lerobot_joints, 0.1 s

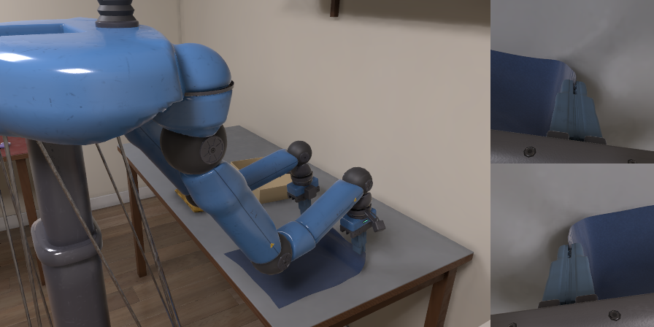R joints -8 26 87 -2 -102 -84, 617 -144 869, 18 0 -98, -98 -2 -18, 2. L joints -14 27 85 -2 -102 -76, 615 93 869, 18 -1 -98, 98 2 18, 2. Torso joints 645. Base. Camera -209 -846 1553, 49 78 -38, 85 -53 1
{"right_j1.pos": -8.2, "right_j2.pos": 26.2, "right_j3.pos": 86.6, "right_j4.pos": -1.5, "right_j5.pos": -102.4, "right_j6.pos": -83.7, "right_grip.pos": 2, "left_j1.pos": -13.8, "left_j2.pos": 27.4, "left_j3.pos": 84.7, "left_j4.pos": -2.1, "left_j5.pos": -101.7, "left_j6.pos": -75.8, "left_grip.pos": 2, "t1.pos": 645.3, "forward.pos": 0.0, "left.pos": 0.0, "turn_left.pos": 0.0}

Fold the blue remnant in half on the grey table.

{"right_j1.pos": -8.8, "right_j2.pos": 21.8, "right_j3.pos": 96.3, "right_j4.pos": -2.2, "right_j5.pos": -104.3, "right_j6.pos": -83.4, "right_grip.pos": 0, "left_j1.pos": -14.8, "left_j2.pos": 23.0, "left_j3.pos": 94.4, "left_j4.pos": -3.2, "left_j5.pos": -103.6, "left_j6.pos": -75.3, "left_grip.pos": 0, "t1.pos": 645.3, "forward.pos": 0.1, "left.pos": 0.0, "turn_left.pos": 0.0}
